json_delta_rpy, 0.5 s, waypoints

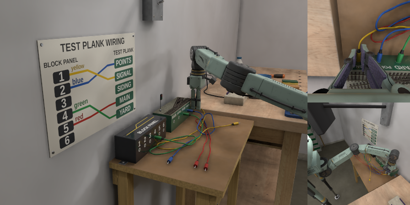R 796 -269 912, 0 0 -100, -3 100 0, 10. Base. Camera 409 970 1304, 43 -86 -28, -90 -44 0

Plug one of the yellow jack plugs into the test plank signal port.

{"arm": {"position": {"x": -0.9, "y": 1.8, "z": 0.0}, "rotation": {"roll": 0.1, "pitch": 0.0, "yaw": 0.1}, "grip": 0.18}, "base": {"forward": -0.4, "left": 0.3, "turn_left": 0.0}}
